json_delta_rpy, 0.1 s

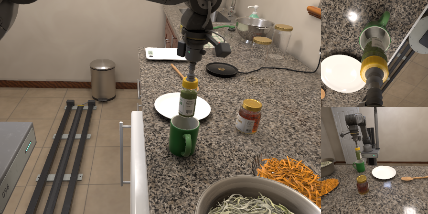R 620 82 223, 0 0 -100, -76 -65 0, 0. Base. Camera 474 -540 510, 10 86 -51, 99 -8 6

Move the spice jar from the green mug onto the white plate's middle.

{"base": {"forward": 0.0, "left": 2.2, "turn_left": 0.0}}
